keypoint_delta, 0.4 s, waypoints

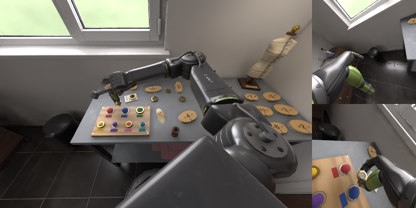R -224 450 406, -1 100 0, -64 0 77, 29, tips 16 24 124, 24 68 126, 6 69 125, -10 42 56, -22 42 51. L -572 161 12, 0 100 0, 57 0 -82, 96, tips 15 12 123, 21 -106 124, 4 -106 125, -13 -107 122, -28 -104 102. Base. Head -35 49. Camera 522, 0 76 65, 100 0 0

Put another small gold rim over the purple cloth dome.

R503503405492499510510500488t501517496i499491498m500492497r500499501l501500500 L500500500500500500500500500 B500500500
